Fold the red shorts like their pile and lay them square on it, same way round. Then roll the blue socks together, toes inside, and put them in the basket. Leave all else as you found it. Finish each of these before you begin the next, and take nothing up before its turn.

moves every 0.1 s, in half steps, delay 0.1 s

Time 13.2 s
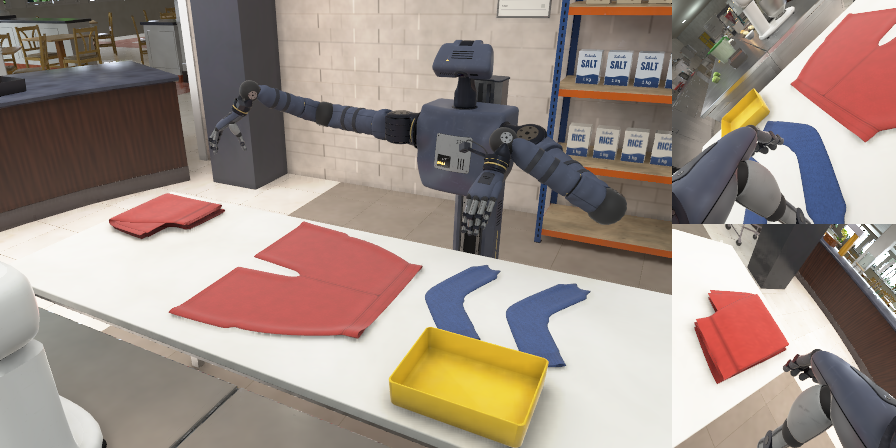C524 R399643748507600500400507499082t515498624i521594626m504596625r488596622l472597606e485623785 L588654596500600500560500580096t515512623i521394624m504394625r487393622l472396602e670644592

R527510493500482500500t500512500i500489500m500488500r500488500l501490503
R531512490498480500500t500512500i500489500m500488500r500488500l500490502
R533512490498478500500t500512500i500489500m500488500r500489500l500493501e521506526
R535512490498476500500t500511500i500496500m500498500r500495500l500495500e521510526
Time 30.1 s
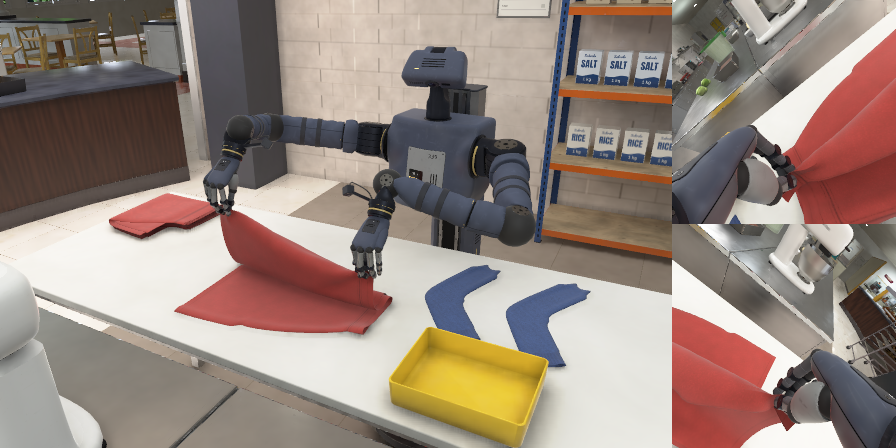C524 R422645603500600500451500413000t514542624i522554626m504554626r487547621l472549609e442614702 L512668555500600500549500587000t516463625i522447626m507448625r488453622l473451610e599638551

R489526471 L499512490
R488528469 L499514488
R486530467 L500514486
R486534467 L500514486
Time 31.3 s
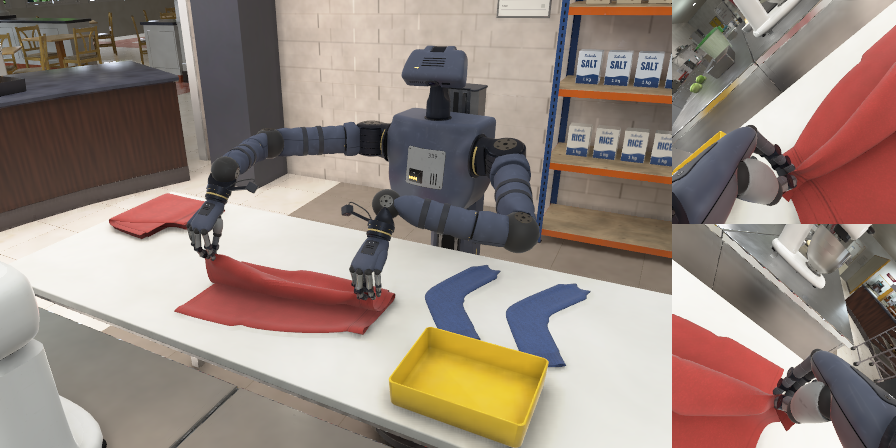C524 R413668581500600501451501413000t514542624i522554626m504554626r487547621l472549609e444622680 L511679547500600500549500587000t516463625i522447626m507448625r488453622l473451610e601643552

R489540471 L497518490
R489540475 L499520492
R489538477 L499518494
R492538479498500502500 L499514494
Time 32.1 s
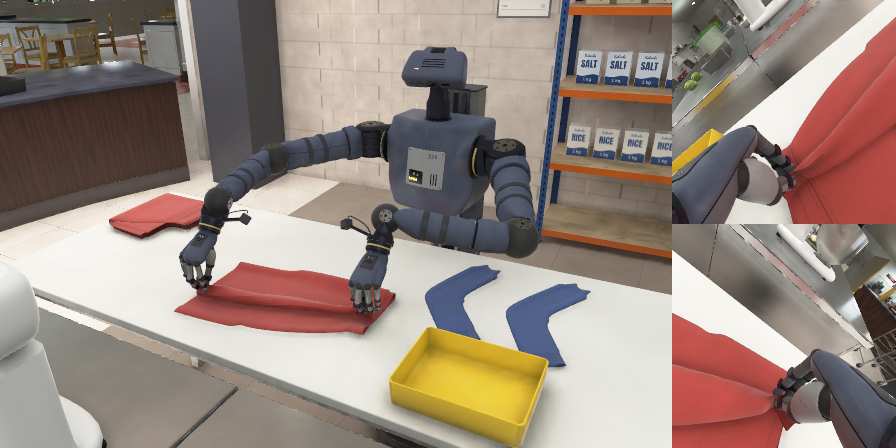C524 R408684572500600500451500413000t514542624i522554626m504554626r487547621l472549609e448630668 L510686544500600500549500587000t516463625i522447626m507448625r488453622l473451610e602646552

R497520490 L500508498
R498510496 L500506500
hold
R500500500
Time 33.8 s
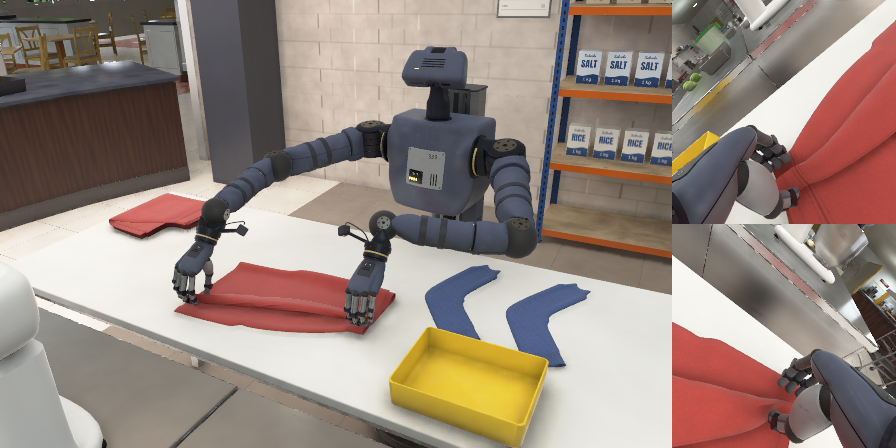C524 R405688565497600494451493413032t515523624i521570625m504570625r487570621l473573609e451634662 L507688539499600499549502587032t515477624i521430626m504430626r488429622l472427609e601646553

R490498483492500505500 L490500483
R490500481492500505500 L490500481498500502500
R490500481491500505500 L490500483496500502500
R490500483491500505500 L490502483t500499500
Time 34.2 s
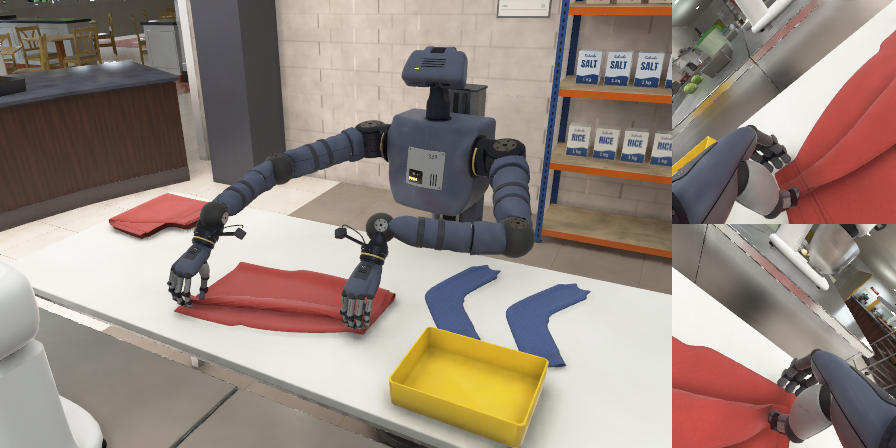C524 R403688562494599488451487414032t515523624i521570625m504570625r487570621l473573609e452635660 L505688536498600498549503587032t515477624i521430625m504430626r488429622l472427609e599646553

R488498483492500505500 L490500483
R490498481492500505500 L490498483498500502500
R492500481491500505500 L492500483496500502500
R492500481492500505500 L492500483
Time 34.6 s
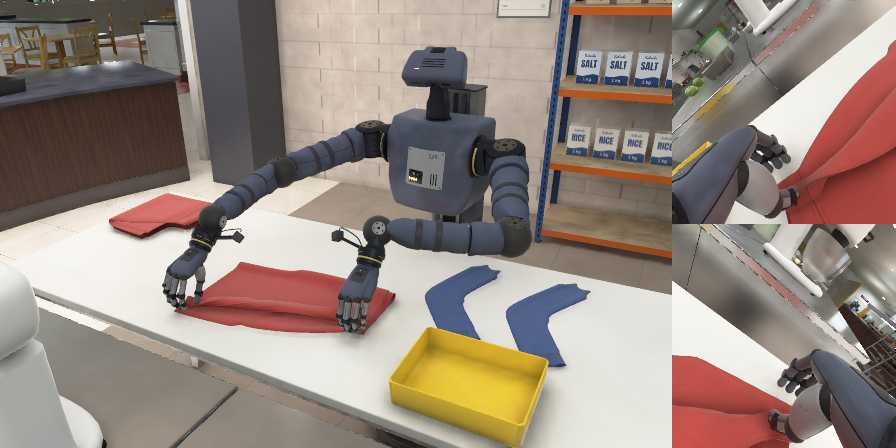C524 R401687557490598482452479415032t515523624i521570625m504570625r487570621l473573609e454637657 L503688532498600496549505587031t515476624i521430625m504430626r488429622l472427609e598646553

R490496483492500505500 L492498485498500500500
R493480489494500503500 L492480487498500502500
R495464494496502502500 L495460492496500502500
R498452498496502502500e489472507 L497450494496500502500
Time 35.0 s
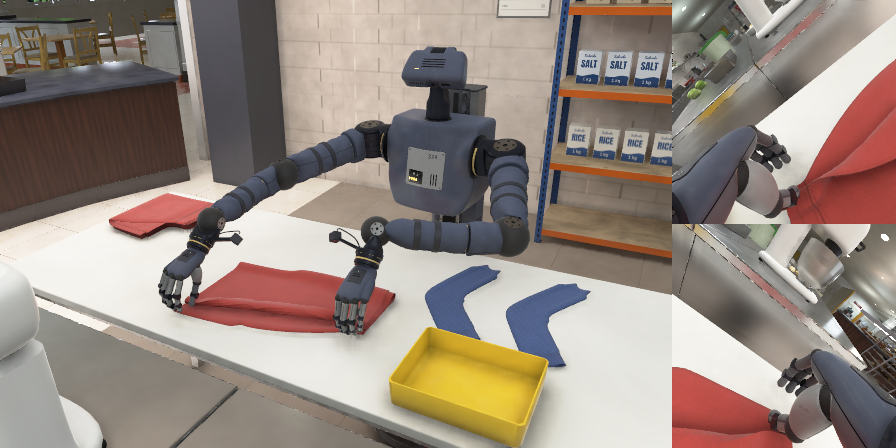C524 R399682555488597478452475416031t515523624i521570625m504570625r487570621l473573609e455636655 L501682529496600494549507587031t515476624i521430625m504430626r488429622l472427609e596644553

R498454500496500502500 L498452496
R498454498 L497452494498500502500
R500458496498500500500 L495456494496500502500e496476496
R500472496 L498472496498500500500e496478496
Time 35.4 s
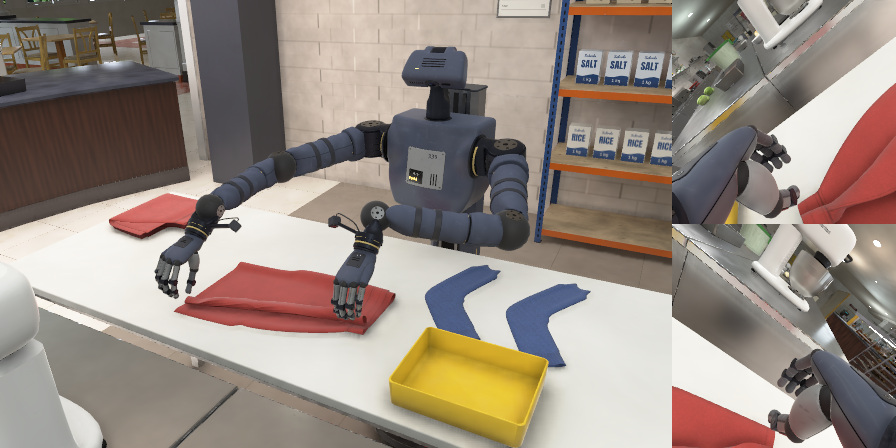C524 R399673554487596476452473417031t515523624i521570625m504570625r487570621l473573609e454631656 L500673528495600492549510586031t515476624i521430625m504430626r488429622l472427609e596640552

hold
hold
hold
hold
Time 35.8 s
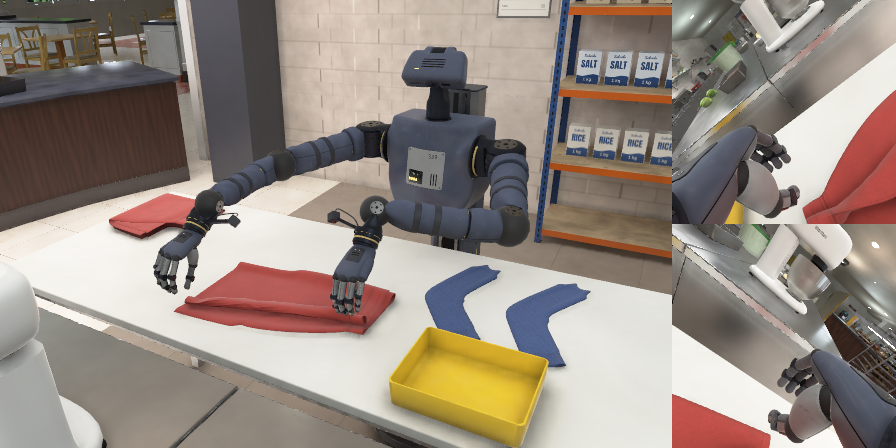C524 R399673554487596476452473416031t515523624i521570625m504570625r487570621l473573609e454630656 L500672528495600492549509586031t515476624i521430625m504430626r488429622l472427609e596638552

R511498509t500503500i500497500m500496500r500496500l500496500 L495500513t500497500i500504500m500505500r500505500l500504500
R524500517502500500500t500504500i500496500m500495500r500495500 L491500525t500496500i500505500r500506500l500505500
R533500526504500498500i500496500m500495500l500495500 L486502536t500496500i500505500m500506500r500506500l500505500
R540502530506500497500t500503500i500496500m500495500r500495500l500495500 L485502542t500496500i500505500m500505500r500505500l500505500
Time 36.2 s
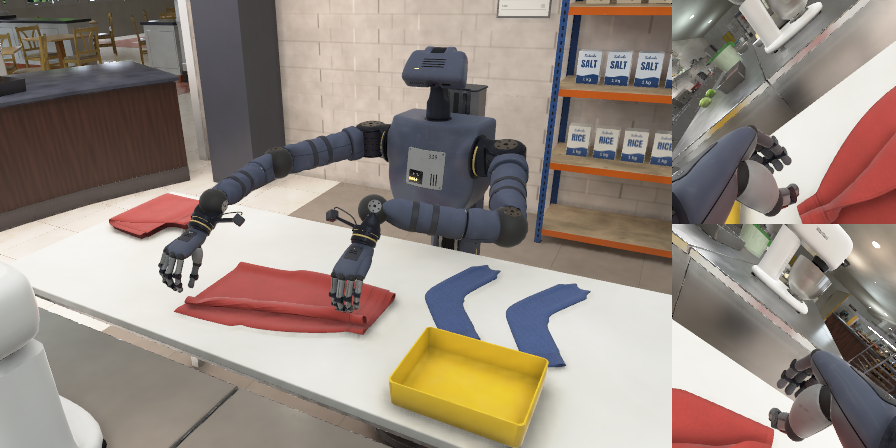C524 R403673557487597478452474416024t515527624i521566625m504565625r487566621l472569609e450629663 L499672532495600492549509586023t515473624i521435625m504435626r488435622l472432609e594639552

R546504533506500495500t500503500i500496500l500495500 L483504546t500496500l500504500
R550506537506500495500t500503500i500496500l500497500e479488551 L480506553t500499500i500501500m500501500
R553508540508500495500t500503500e481482546 L478510555t500494499i500504499m500502499
R555510540508498495500i500499500m500499500 L476512557t500498500i500501500m500500499e469508512
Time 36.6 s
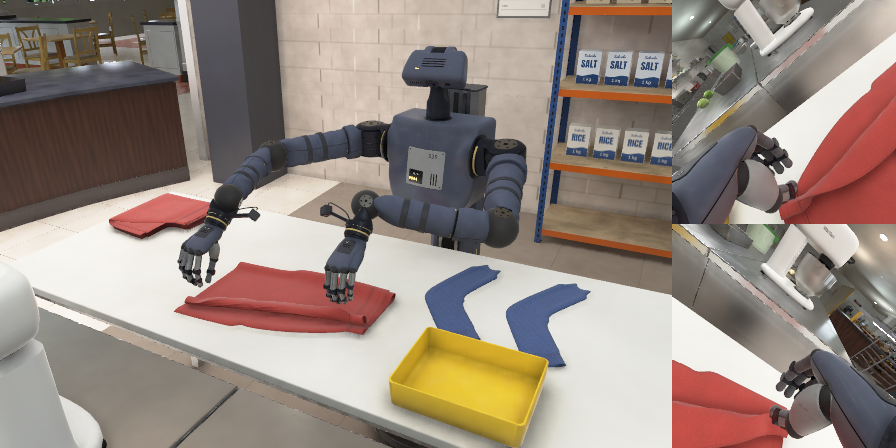C524 R414674565490598482451479415017t515530624i521562625m504562625r487562621l472564609e446626673 L494674543495600492549509586016t515469624i521438625m504438625r488438622l472436609e588640554

R555516540508498495500t500510498i500495499m500497499 L478518557t500496499i500503499m500502499e469508513
R555516538508500495500t500502500i500499500m500499500 L480520555t500501500i500499500m500499500e470510515
R550526537509500495500t500507498i500496499m500498499e493512529 L481528550t500501501e474518515
R544530531508500495500t499496501i500503500m500502500e495516525 L483530544m500499501e475518515
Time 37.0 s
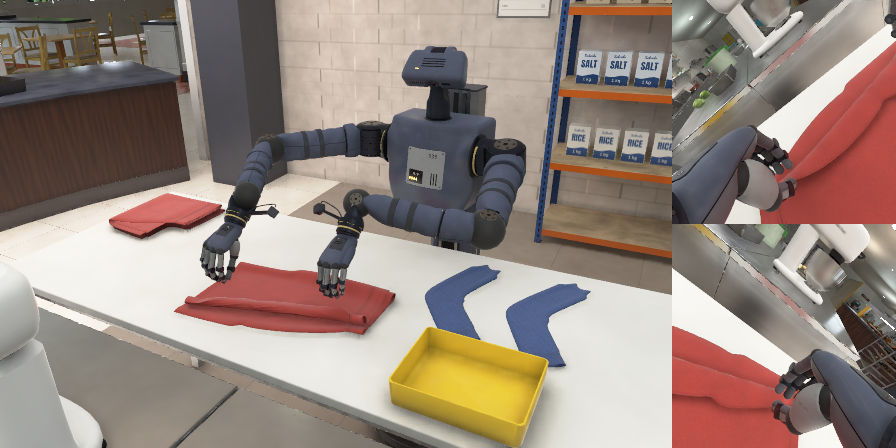C524 R427679574493599488451486414008t515536623i521558624m504560625r487562621l472564609e443626681 L489679556495600492549509587014t515468624i521439625m504438625r488438622l472436609e582643557

R537536526506500495500e496512517 L486536534498500500500e483516512
R528538519506500497500i500503501m500502501 L489538525
R517538512506500497500t500498501 L495534513
R509532505504500498500 L499530506
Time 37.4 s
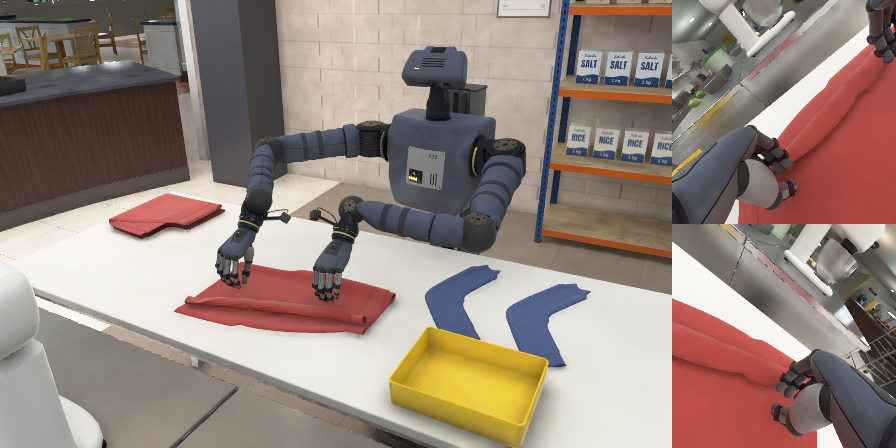C524 R432686578495599491450490414015t515532624i521562625m504562625r487562621l472564609e443629684 L487686561495599491549510586014t515468625i521439625m504438626r488438622l472436609e579647560

R504518502 L498518502
R500506500
hold
hold
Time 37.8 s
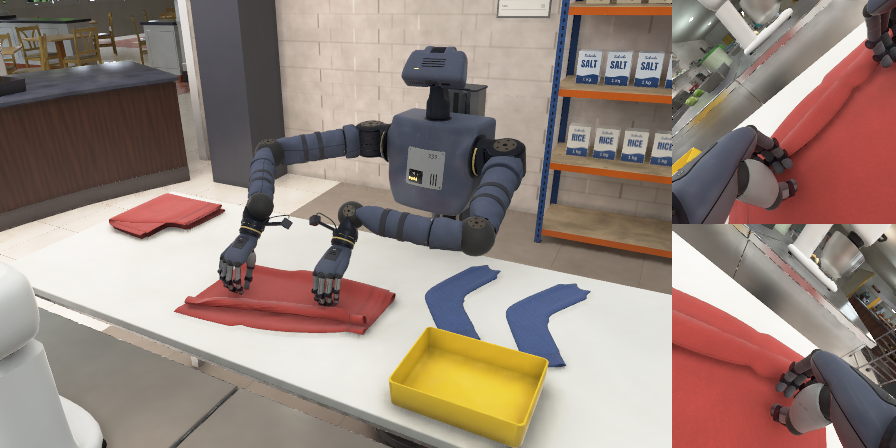C524 R432689578496600492450490414015t515532625i521562625m504562625r487562621l472564609e443630683 L487688561495599491549510586014t515468625i521439625m504438626r488438622l472436609e579648560

R502502498 L502502498
R500506498 L502506498
R500508498 L500510498
R498510498 L500510498
R498510498 L500510500
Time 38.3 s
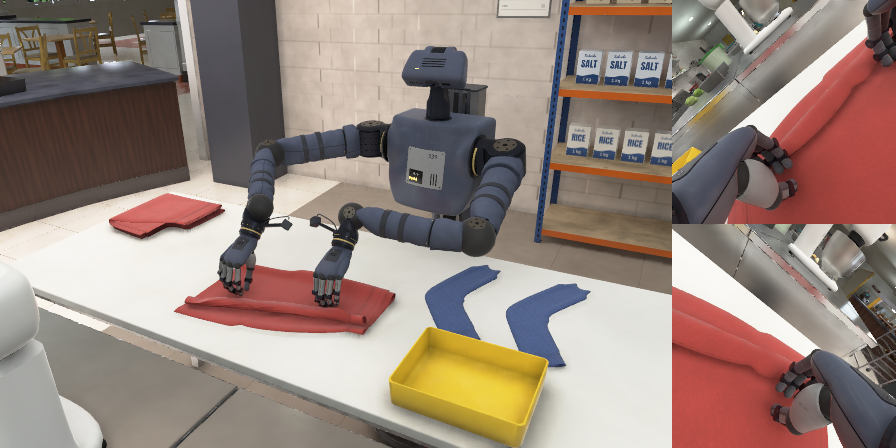C524 R432690578495600492451490414015t515532625i521562625m504562625r487562621l472564609e443631683 L487690561495600491549510586014t515468625i521439625m504438626r488438622l472436609e579649560

R500508498 L500508500
hold
L498506498
Lt500501500
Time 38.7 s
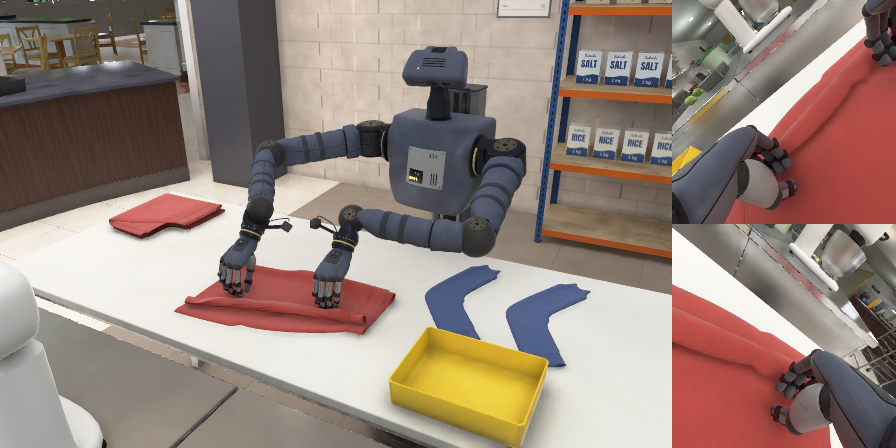C524 R432691578495600491450490414015t514532625i521562625m504562625r487562621l472564609e443631682 L487691561495599491549510586014t515467625i521439625m504438626r488438622l472436609e579649561

Rt501501499
Rt501497499i500504500m500504500r500504500l500504500 L500504498t500505500i500496501m500497500r500496500l500497500
R498506498502500500500t501487499i500512500m500512500r500511500l500511500 L498504496502500500500t501515499i500488500m500488500r500490500l500488500
R498504496504500498500t501476499i500520500m500519500r501514500l499517501 L497504494t501526498i500480500m500481500r500484500l501485500
R497504494t501465499i500525500m500525500r501519501l500523499 L497504494502500500500t501537498i500475500m500475500r500479500l499477500
R497504494502500498500t501457497i500526500m500522501r500523501l499523496 L498504496502500498500t501544496i500474500m500474500r500474500l499477496
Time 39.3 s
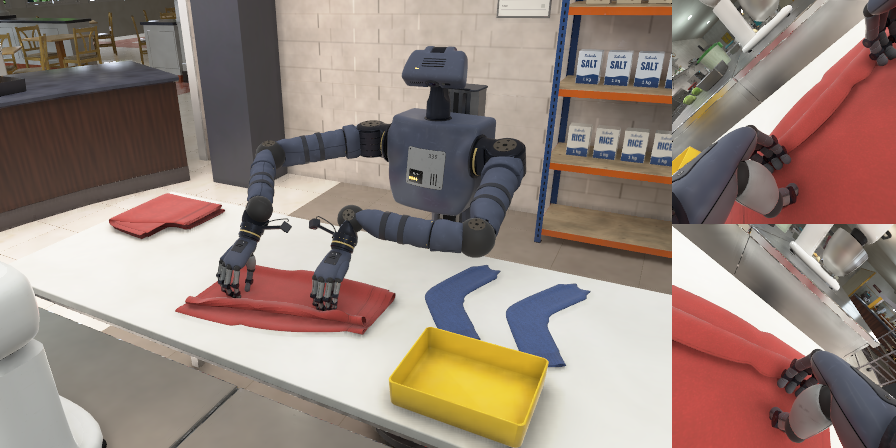C524 R431691577496600493450492414054t516513624i521582626m504581626r488577622l471583610e444631681 L487691559495600492549509587053t515487623i521419626m504419626r488422622l472418610e579649561

R498504496t501456491i500524499m500525500r500527501l501520492 L498504496502500498500t502544491i500475499m500474500r500475500l500480493
R496506496502500500500t501468489i500516498r500522499l501513494 L497506494502500498500t502533488r500481499l501488494
R495504494502500500500 L497502494502500500500r500490499
R497500494502500500500t500493495r500504499 L495498494t499499500m500498499r500495499l499494497
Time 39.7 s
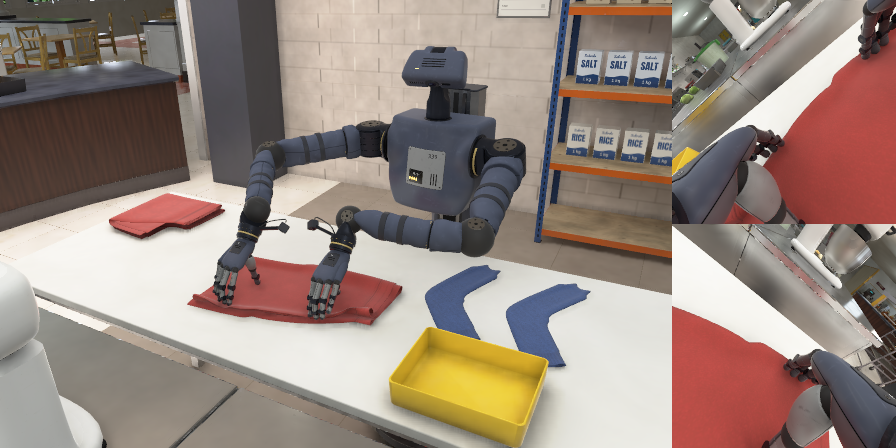C524 R430691576497600495451494413096t517471615i521606624m504605626r488606622l473602603e444631679 L486691558497600494549507587096t517532613i521395624m504394626r488395622l473400604e578649561

R497498494t499510505m500502499l499502499 L497498494500500500500t498484508
R497498494t498517508 L497500494t498481510
R497500494t498516508 L495500494502500500500t499486507
R497500494502500498500t499510504 L495500494t500491504
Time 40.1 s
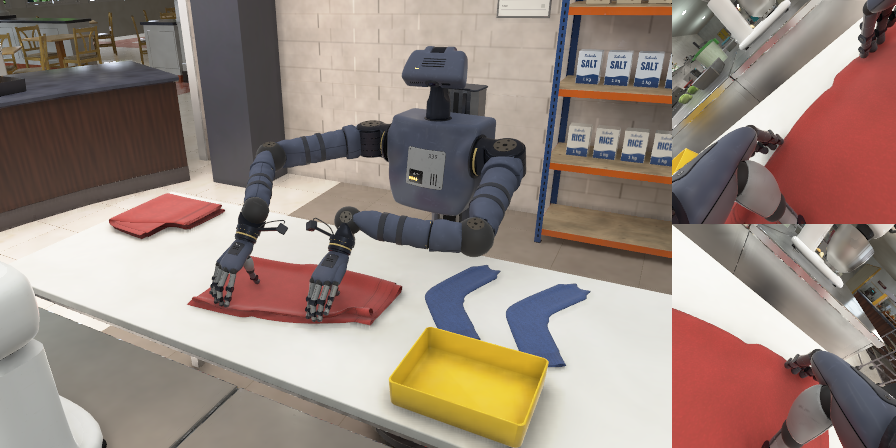C524 R430691575497600495450494413096t515481620i521606624m504607625r488607622l472604602e444631678 L485691557497600494549506587096t515518620i521394624m504394625r488393621l472396602e578649561

R497502494t500507503 L497500494t500493502
R495502492t500506502 L497502494t500494502
R495502492 L497502492500500500500
R497502494 L495502492t501495502
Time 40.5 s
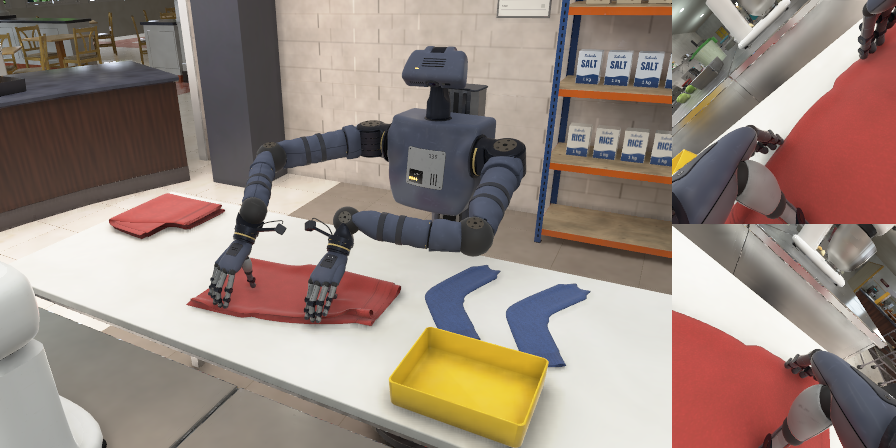C524 R429691574498600496450496413096t515487623i521606624m504607625r488607622l472604602e445631676 L485691556497600495549505587096t515513623i521394624m504394625r488393621l472396602e578648561

R497502494t501503501 L495502492500500500500
R497502492t501503501 L495502494
R495502492500500500500 L497502494500500500500
R495502492 L497502494
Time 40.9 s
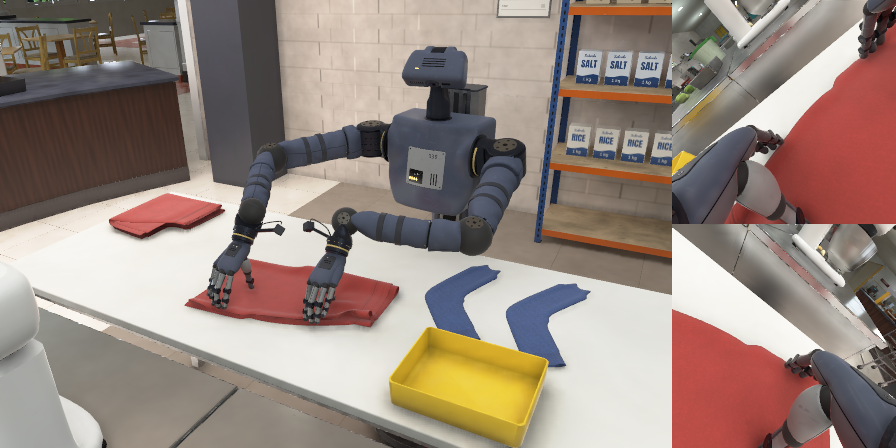C524 R429691572498600496450496413096t515488623i521606624m504607625r488607622l472604602e445631675 L484691555497600496549505587096t515512623i521394624m504394625r488393621l472396602e577648561

R495502494 L495502492
R497502494500500500500 L495502492500500500500
R497502494 L497502494
R495502492 L497502494
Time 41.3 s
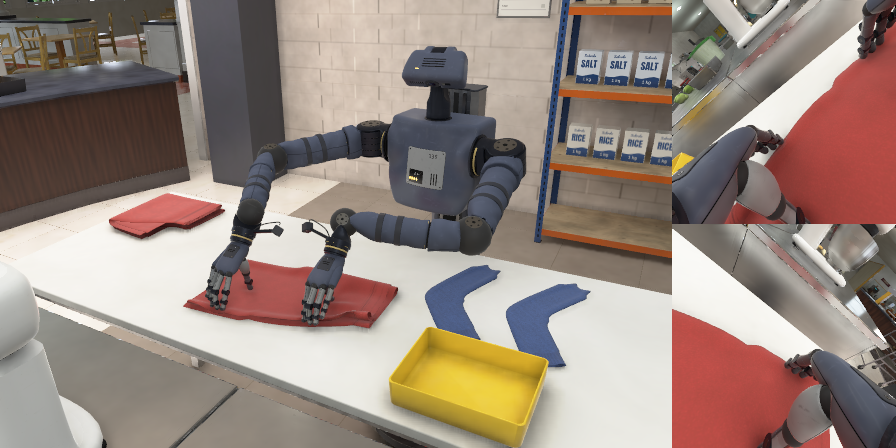C524 R428691571499600497450496413096t515488623i521606624m504607625r488607622l472604602e446631673 L483691554498600497550504587096t515512623i521394624m504394625r488393621l472396602e577648561

R495502492500500500500 L497502492
R497502492 L495502492500500500500
R497502494 L495502492
R495502494 L495502492
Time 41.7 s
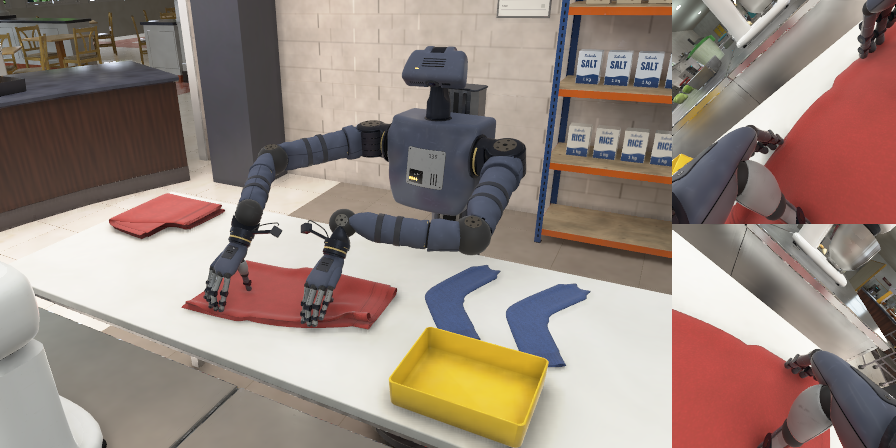C524 R427691570499600497450497413096t515488623i521606624m504607625r488607622l472604602e446631672 L483691553498600497550504587096t515512623i521394624m504394625r488393621l472396602e576648562

R495502492500500500500 L497502494t501497500
R497502492t501502500 L497502494
R497502494 L497502492
R495500494 L495500492500500500500t500498501
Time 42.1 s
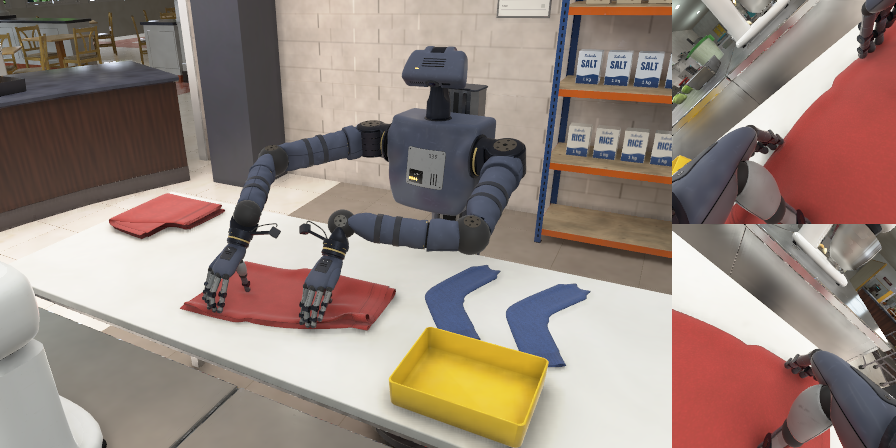C524 R426691569499600497450497413096t516488623i521606624m504607625r488607622l472604602e447632670 L482691551498600497550504587096t516511623i521394624m504394625r488393621l472396602e576648562

hold
Lt500499501
R500502498
Rt500502500 Lt500499500
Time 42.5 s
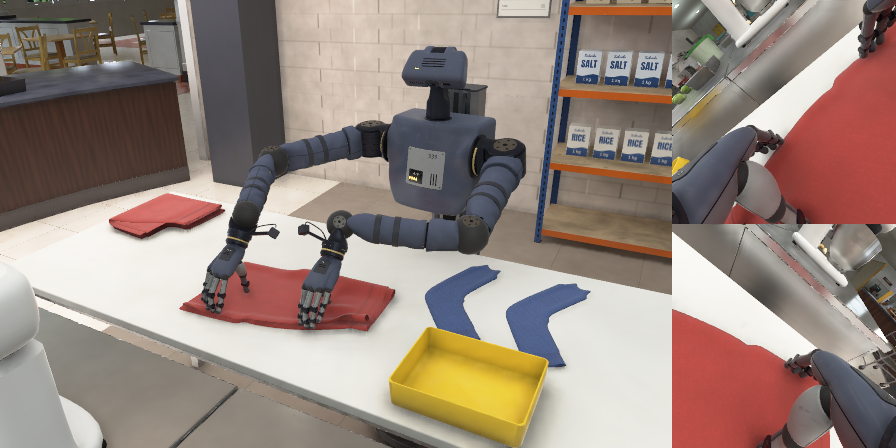C524 R426691568499600497450497413096t516489623i521606624m504607625r488607622l472604602e447632670 L482691551498600497550503587096t516511623i521394624m504394625r488393621l472396602e575647562

hold
Rt500503500 Lt499499500
hold
Lt499499500
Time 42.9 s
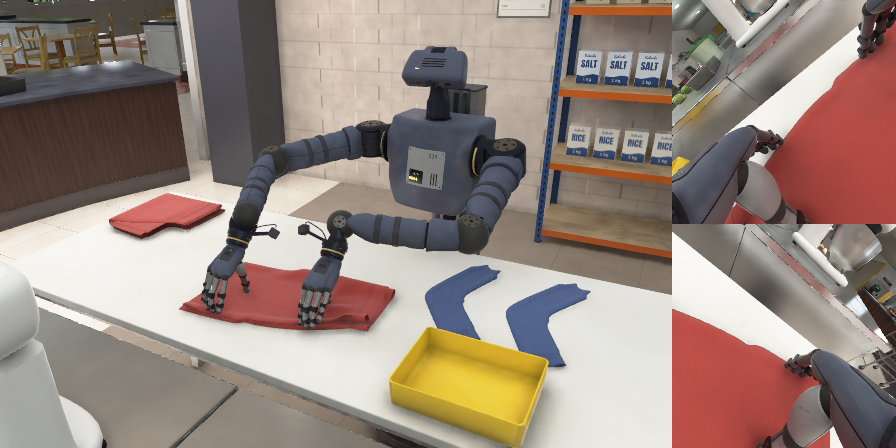C524 R426691568499600497450497413096t516491623i521606624m504607625r488607622l472604602e447632670 L482691551498600497550504587096t515512623i521394624m504394625r488393621l472396602e575648562

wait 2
Rt500502501
Rt500501500 Lt500499500
Rt500502501
Lt500498500
Rt500501500 Lt500498501
Lt501497501
hold
Rt500502501 Lt501496501
hold
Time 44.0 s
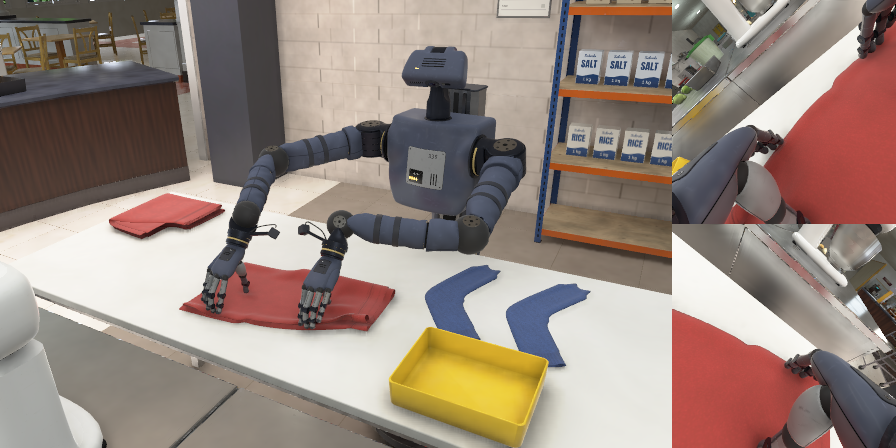C524 R426691568499600497450497413096t516491623i521606624m504607625r488607622l472604602e447632670 L482691551498600497550503587096t516510623i521394624m504394625r488393621l472396602e575648562

Lt500498500
hold
Rt499501500
hold
hold
hold
Rt500501500
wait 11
Lt501498500
hold
hold
hold
hold
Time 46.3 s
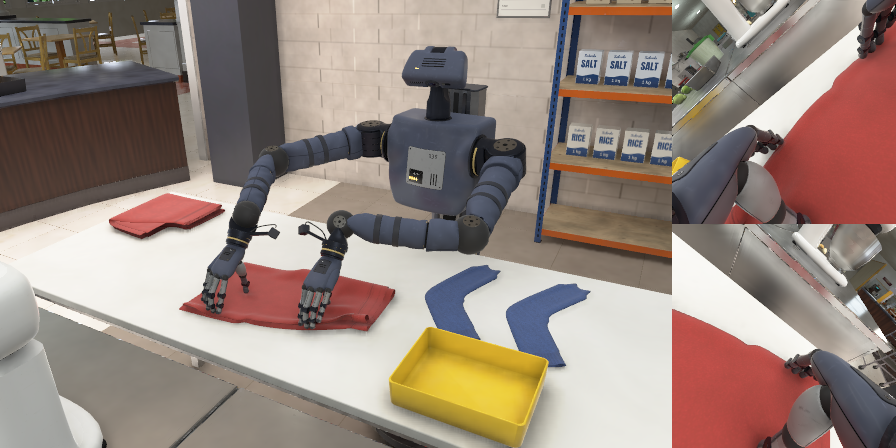C524 R426691568499600497450497413096t515491623i521606624m504607625r488607622l472604602e447632670 L482691551498600497550504587096t516509623i521394624m504394625r488393621l472396602e575648562

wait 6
Lt500499501
hold
hold
Lt500499500
hold
hold
R500490500 L500496500
R500480502 L500490500
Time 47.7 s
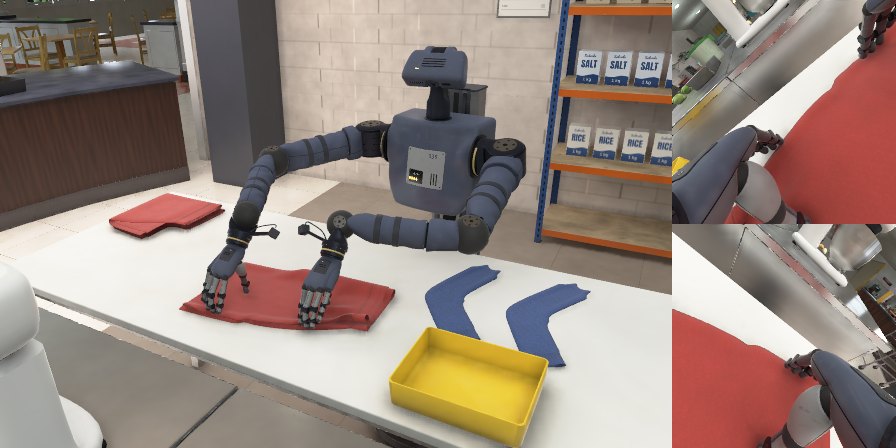C524 R426691568499600497450497413096t515491623i521606624m504607625r488607622l472604602e447631670 L482691551498600497550504587096t516509623i521394624m504394625r488393621l472396602e575647562

R502472504t500500501e496480502 L498484500
R507468505500498500500t500497500 L498480500500502500500t500503500
R513462509500486500500 L498476500500510500500t499504500
R517464512500476500500 L498476498500518500500
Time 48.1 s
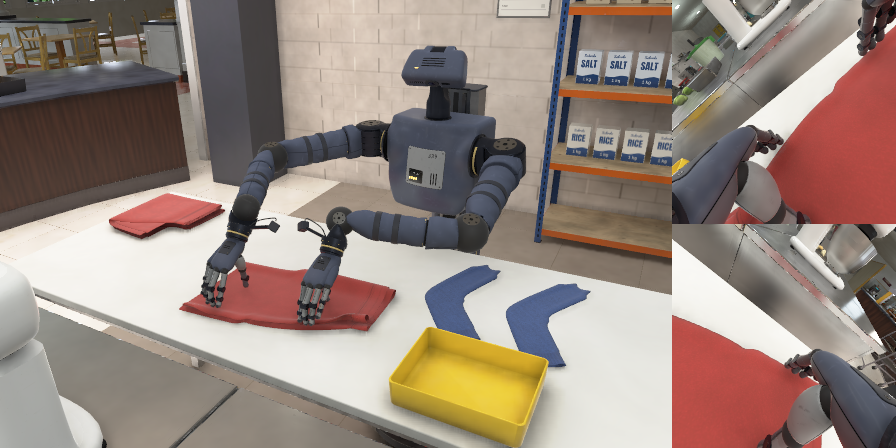C524 R427685569499600497452497412096t515490623i521606624m504607625r488607622l472604602e446628672 L481687551498600497551503586096t516510623i521394624m504394625r488393621l472396602e575645561

R520464518500472500500t500499500 L494476499500522500500
R527468523502470500500t500499500 L492474501500524498500e507482491
R531472529502470500500 L490472501500524498500e503478492
R536476532502470500500 L488472499500522500500e501480494
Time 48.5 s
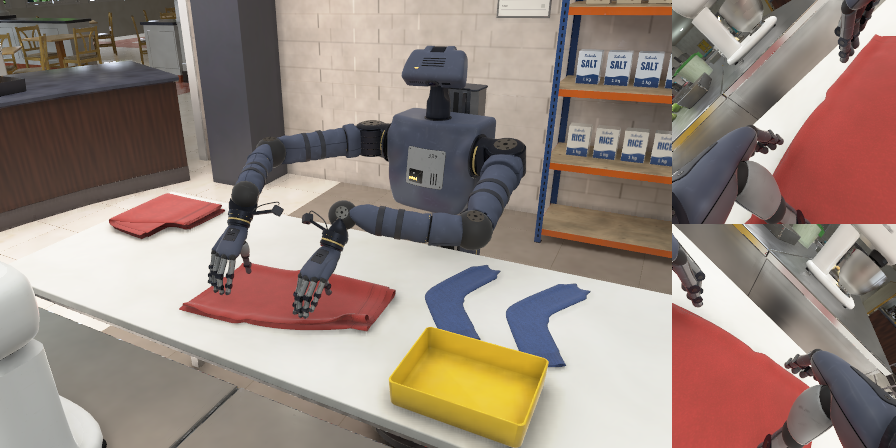C524 R432678573499600498472497404096t515488623i521606624m504607625r488607622l472604602e444626679 L480682551498600497565503576096t515512623i521394624m504394625r488393621l472396602e577642559

R540480534500470500500 L484474500502522500500
R542484534500470500500 L480476500502522500500
R542490536502470498500 L476478501500524500500
R540492536502470498500e495496529 L474482499500524500500e494494505
